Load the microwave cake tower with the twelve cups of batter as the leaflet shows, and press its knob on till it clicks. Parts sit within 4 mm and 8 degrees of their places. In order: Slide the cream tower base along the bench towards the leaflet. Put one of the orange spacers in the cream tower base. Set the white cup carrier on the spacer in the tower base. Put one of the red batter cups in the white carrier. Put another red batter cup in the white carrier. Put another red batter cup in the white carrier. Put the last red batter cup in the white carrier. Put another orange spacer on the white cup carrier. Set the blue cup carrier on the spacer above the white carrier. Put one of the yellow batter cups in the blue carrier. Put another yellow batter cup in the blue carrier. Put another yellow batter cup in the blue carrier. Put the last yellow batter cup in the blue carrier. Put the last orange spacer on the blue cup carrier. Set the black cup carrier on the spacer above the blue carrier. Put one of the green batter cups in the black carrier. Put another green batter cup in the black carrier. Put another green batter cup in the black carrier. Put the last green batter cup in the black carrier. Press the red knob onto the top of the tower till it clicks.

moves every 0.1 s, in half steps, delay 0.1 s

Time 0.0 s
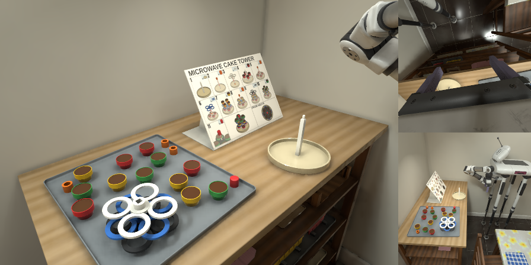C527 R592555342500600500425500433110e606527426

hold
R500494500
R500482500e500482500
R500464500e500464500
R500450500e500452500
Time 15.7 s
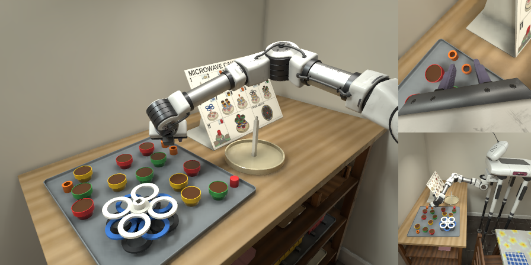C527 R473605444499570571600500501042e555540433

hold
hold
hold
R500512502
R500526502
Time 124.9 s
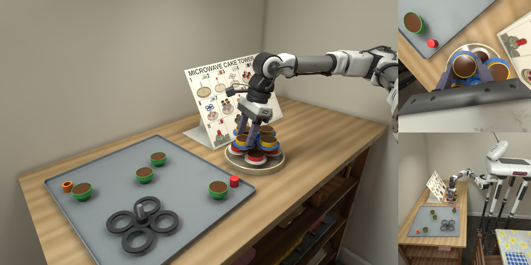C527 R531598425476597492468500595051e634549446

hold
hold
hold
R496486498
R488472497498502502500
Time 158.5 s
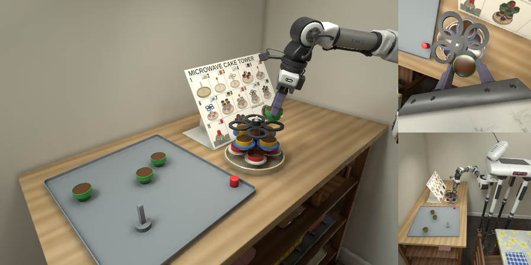C527 R554577432475597507528500596051e656540435

hold
R500500500
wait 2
R500510500
R500520500
R502528500
R502530500
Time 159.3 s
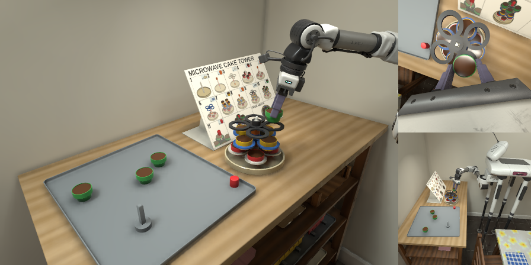C527 R554579432475597507528500596051e657541435

R502530500
R500528500
R500524500
R500516500500498500510
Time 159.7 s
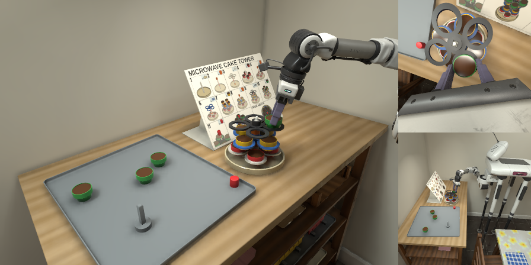C527 R554585432475597507528500596051e657544435

R500508500
hold
hold
hold
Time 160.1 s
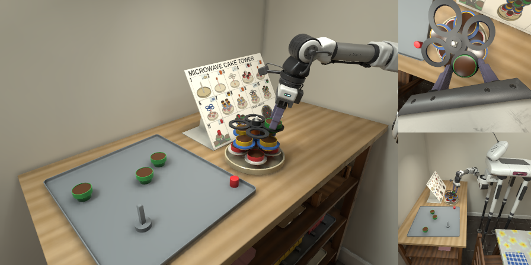C527 R554588432475597507527500596061e658545435

hold
R498488500500502500500
R490474499500504500500
R468462498500512500500
R442460498500520500505
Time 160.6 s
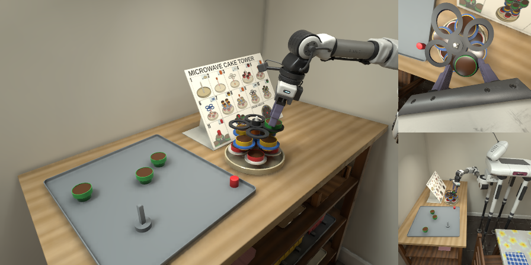C527 R553584431475597507529500596061e657544435

R414470498500528500500
R398484497500534500500
R392500497500536500500e378460537
R392508497500538502500
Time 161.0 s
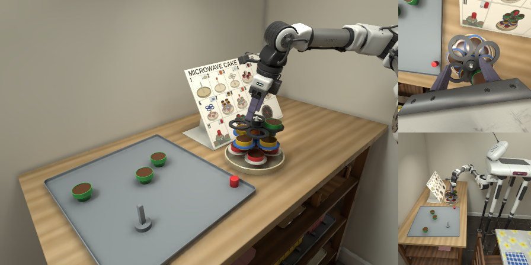C527 R535579431478597512548500588066e639533442

R394516497500538502500
R393520495502536500500
R393524495502536500500
R393526495500536502500
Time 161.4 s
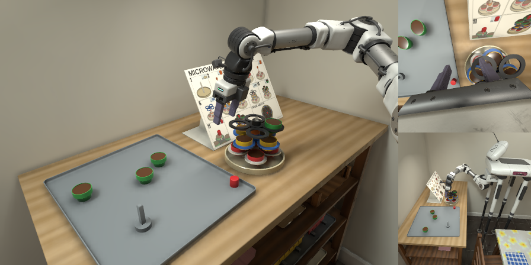C527 R513582430482597518569499572066e614527446

R396526497500536502500
R396528497500536502500
R396532497502536500500
R396536497502536500500
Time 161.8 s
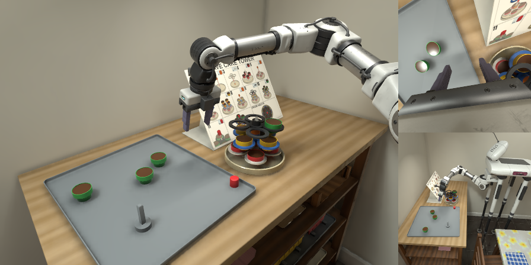C527 R492587429487597522585500552066e589527444

R398538497500536500500
R402542497500536502500
R412546498502532502500
R426550497502526500500
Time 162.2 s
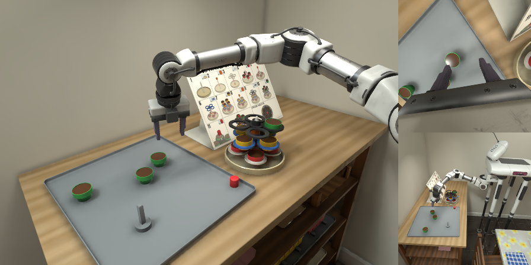C527 R471595428493597524596500529066e566532437

R454542499500516500500
R478530502500508502500
R494518504
R498510500
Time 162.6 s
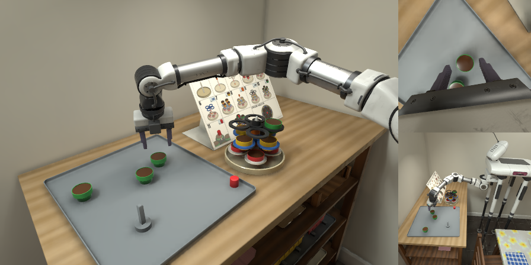C527 R463602428495597525598500519066e554537431

R498506500500500500500
hold
hold
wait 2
R500512498
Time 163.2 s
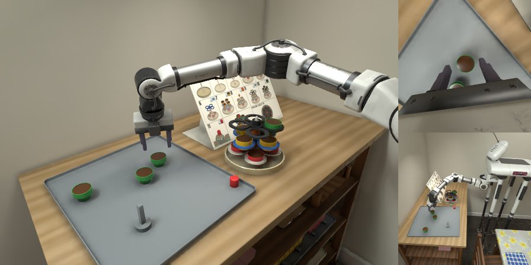C527 R462603428495597525598500519066e554538431

R500522496
R500534496
R502538496
R502538498
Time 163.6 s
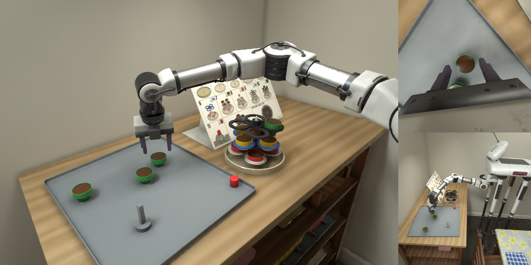C527 R462606427495597525598500519066e553540431

R500528500500500500481
R500516500
R500508500
hold
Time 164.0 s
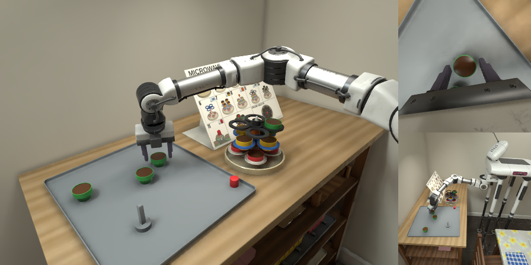C527 R462612427495597525598500519059e553543431

R500502500
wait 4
R502490500
R508472501
R524446506
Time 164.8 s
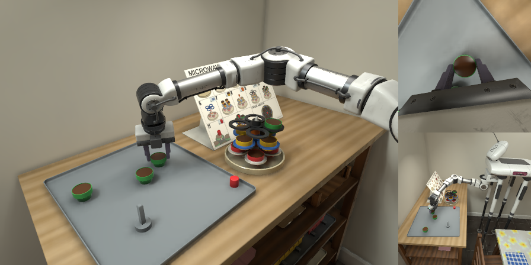C527 R463612427495597525598500519051e553543431

R545428511500502500500
R565424518500504500500
R584430520
R594438524500504500500
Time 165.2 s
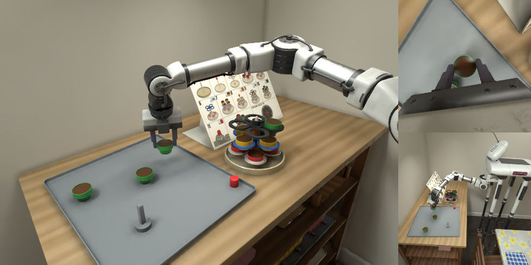C527 R471600429495597526598500518051e561535435

R600444523500506498500
R602450525498506498500e598470527
R604454525498504498500
R606458525500504500500
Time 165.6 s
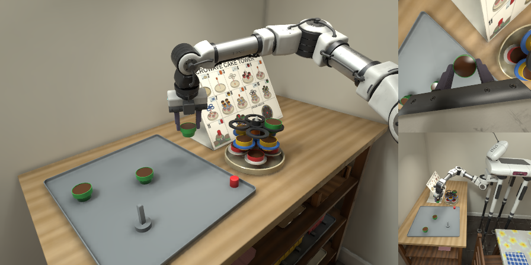C527 R490588434496596526599500515051e580526441

R608460525500506500500e608504521
R608462525e605516517
R608466527498506498500e607506507
R610468526500506498500e610490494
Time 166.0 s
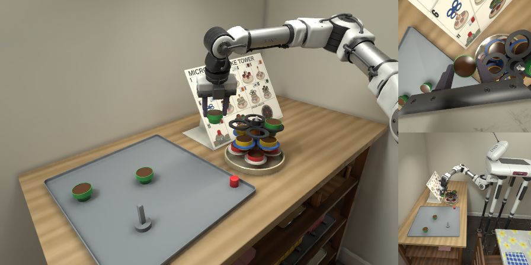C527 R512580439496597526599501512051e602525445

R610472526e611494488
R606482527500504500500
R594496524
R565508516500504498500
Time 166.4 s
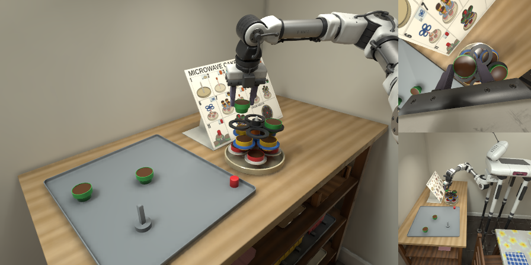C527 R534575444497596526600501509051e625524444

R533514508
R512514503
R504510502
hold
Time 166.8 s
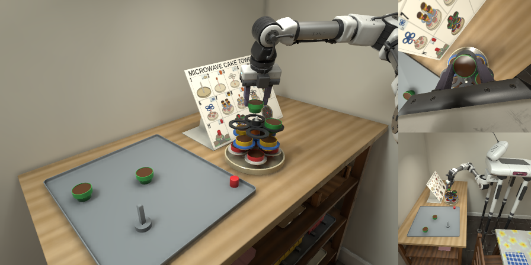C527 R543577446498597526600500507051e633526442

hold
R500500500
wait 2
R500508498
R500518498
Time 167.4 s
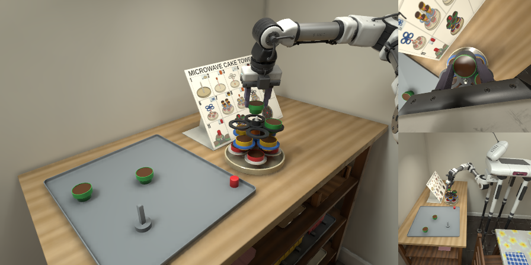C527 R543578446498596526600500507051e634526442

R500528500
R500530500
R498532498
R500530498
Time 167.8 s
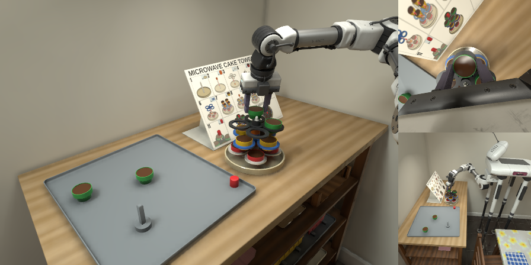C527 R543583446498596526600500507051e634528442

R500524500
R500514500500500500510
R500506500
hold
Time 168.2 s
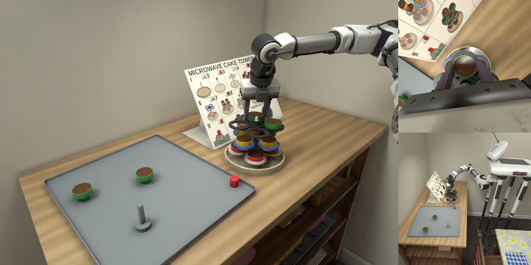C527 R543587446498596526600500507051e634530443

hold
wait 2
R498488500
R494472498
R477450490
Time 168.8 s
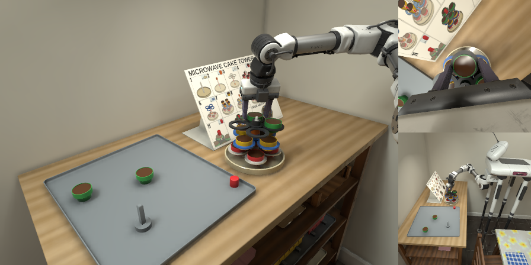C527 R543587446499597526600500507061e633530443

R456438479500498500505
R428450467
R407472458500496500500
R397496455500496500500e389492512
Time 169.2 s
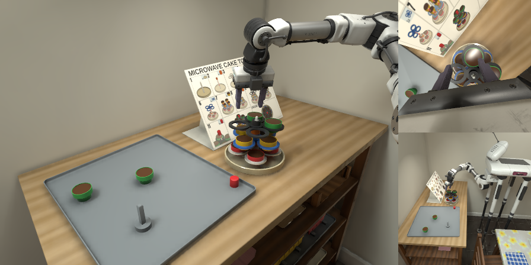C527 R535576442498596526600500508061e625524443

R397512453500496500500
R399524453500496502500
R399530453500496502500
R399534455500496500500
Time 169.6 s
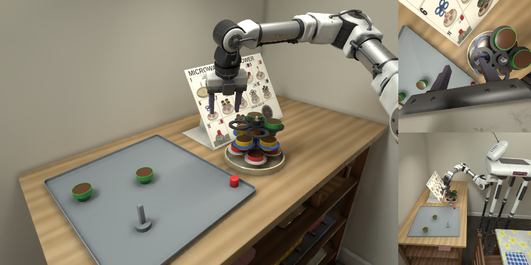C527 R514577433498597526599500511066e602523445

R399538455500496500500
R401540455500496502500
R403540455500494502500
R403540457
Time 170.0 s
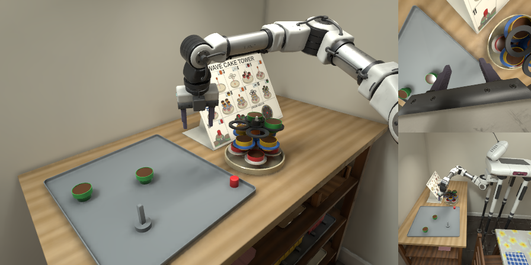C527 R493585423497597526599499513066e579526441

R403542457500496500500
R401542457500496502500
R403544457500496502500
R409544460500496502500
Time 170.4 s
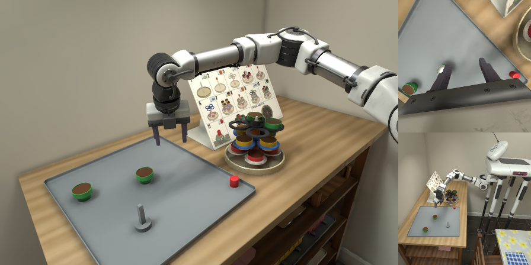C527 R474593414497597525599499516066e559532433

R419542463500496500500
R444532476
R469522486502498502500
R486512497
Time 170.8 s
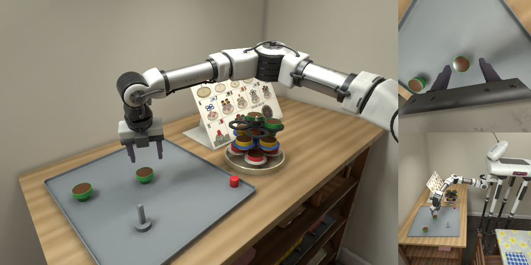C527 R458601407496597525598499518066e544538423

R492506499
hold
hold
R500500500
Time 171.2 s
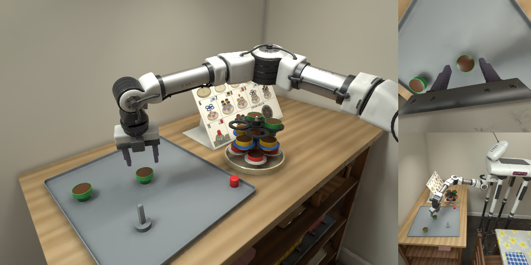C527 R455603406495596526598500519066e543539422

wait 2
R500512498
R502524498
R502536496
R500538498
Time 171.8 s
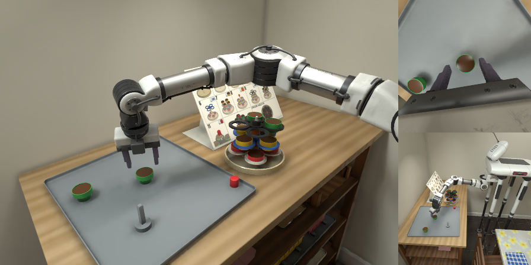C527 R455605406495597526598500519066e543541422

R500534498
R500528500498500500481
R500518500
hold
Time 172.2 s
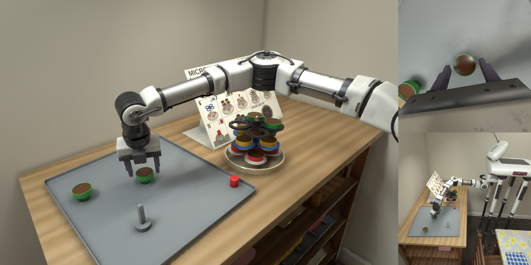C527 R455612405495597525598500519066e542544422

R500502500
hold
hold
hold
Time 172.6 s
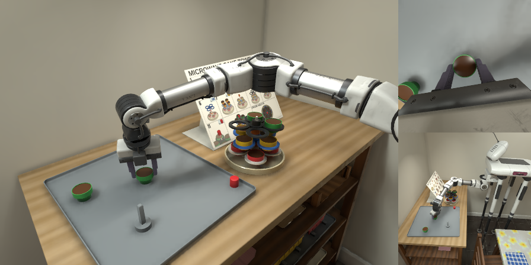C527 R455613405495597525598500519051e542545422

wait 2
R504488500
R512474501
R536456505
R561446510500502500500
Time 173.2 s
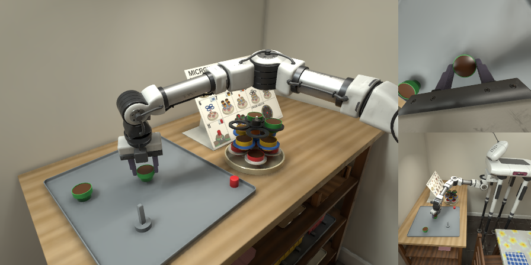C527 R457610406495597525598500519051e543543423

R581442514500504500500e568464549
R593446518500504500500
R602450519500504498500
R603454517500506498500
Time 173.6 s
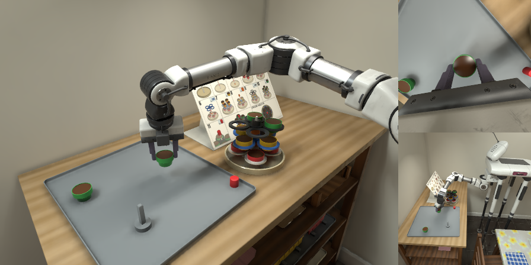C527 R474599409495596526599501517051e556536432

R605456517
R605460517498504498500
R606460519498504498500
R608462519498506498500
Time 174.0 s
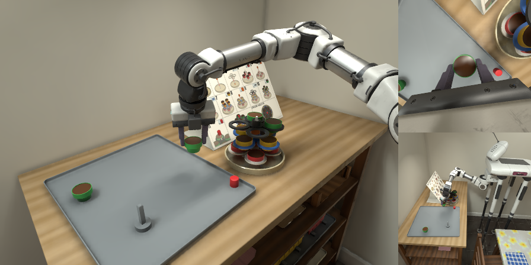C527 R495590412496597526599500514051e574528440

R608462519500506500500
R608464519500506500500e607482515
R608464519e611488510
R608466519500504498500e611492504
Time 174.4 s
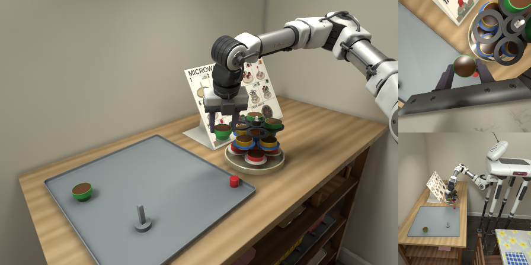C527 R517583416497597526599501510051e595523444

R601470517500504498500
R593476516500504498500
R567488511
R539496507
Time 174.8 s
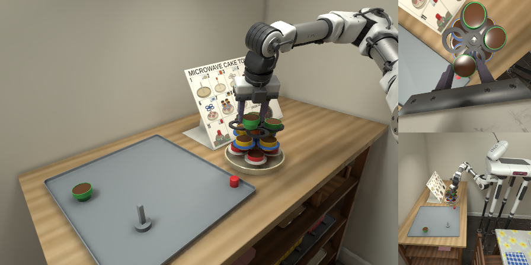C527 R536577420498596526600500508051e617522444

R516502503498502500500
R508500501
hold
R502500500
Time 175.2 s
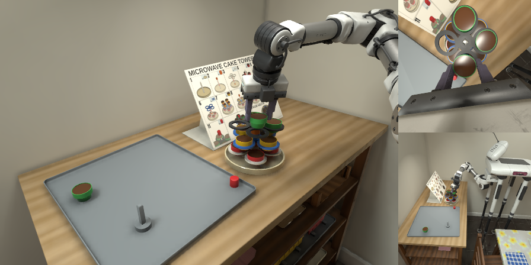C527 R540578420498597525600500507051e623523443

hold
hold
hold
R502508500
R502518500
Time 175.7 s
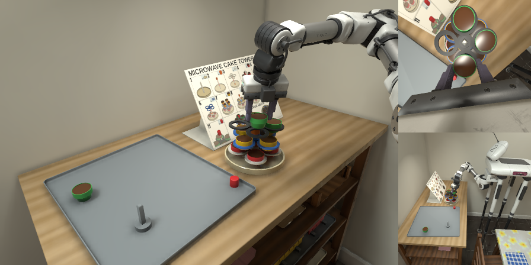C527 R540578420498597525600500507051e624523443

R502528500
R500532500
R500532500
R500530500
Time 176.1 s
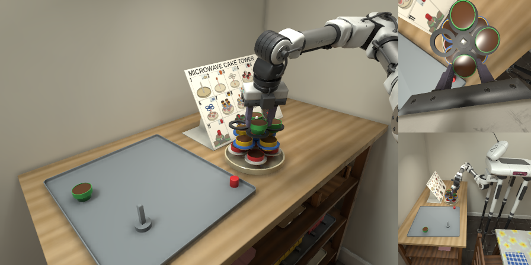C527 R540583420498597525600500507051e624525444

R500524500
R500516500500500500510
R500508500
hold
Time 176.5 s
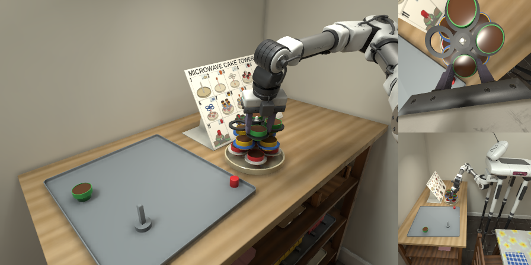C527 R540588420498597525600500507051e623527445

hold
hold
hold
hold
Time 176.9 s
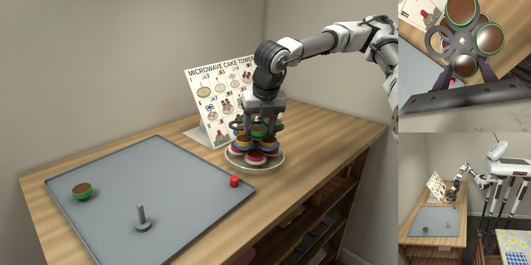C527 R540588420498597525600500507061e623527445

hold
hold
hold
hold
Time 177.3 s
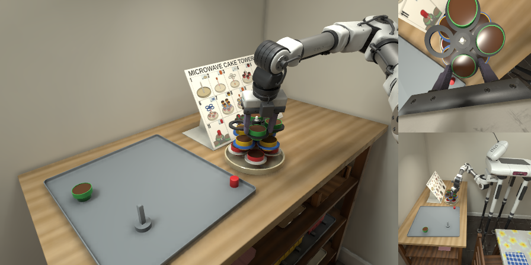C527 R540588420498597525600500507061e623527445

hold
R500486500
R494470498502498500500
R476450496502494500500
R453440489502488500500
